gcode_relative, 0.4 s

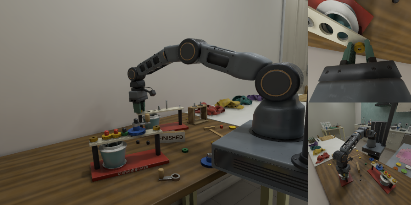R 681 50 133, 0 0 -100, -27 96 0, 27. Base. Camera -107 691 365, 71 -68 -19, -70 -71 -6

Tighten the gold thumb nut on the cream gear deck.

G91 G1 X0.0 Y0.0 Z0.0 A0.0 B0.0 C1.0 S42.1
